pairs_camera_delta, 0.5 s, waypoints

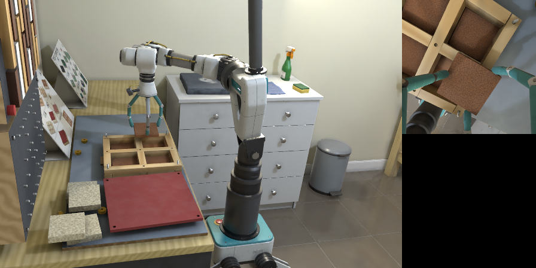R -228 -29 1609, -8 90 43, -23 -44 87, 99, tips 0 -51 199, 53 27 200, -51 26 200. Base. Camera 784, 7 -90 -43

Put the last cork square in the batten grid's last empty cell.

position x=+37 y=+37 z=-15 rotation rx=-0.4 ry=-0.2 rz=-0.5 grip=-15 thumb thumb_x=+0 thumb_y=+0 thumb_z=+0 index index_x=-11 index_y=-3 index_z=+0 middle middle_x=+11 middle_y=-3 middle_z=+0 | base forward=+0 left=+0 turn_left=+0.0
